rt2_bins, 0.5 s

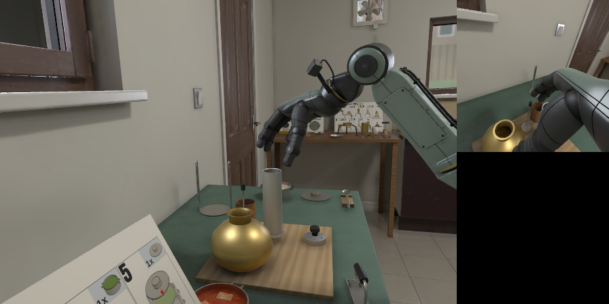R 688 -26 289, 42 23 -88, 67 -73 13, 100, tips 19 -3 149, 30 116 150, 8 116 150, -13 48 80. Camera 485 672 426, 41 -89 -19, -91 -41 -5

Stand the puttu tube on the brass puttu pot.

0 122 77 109 163 108 64 34 128 128 128 128 128 128 128 128 128 128 128 128
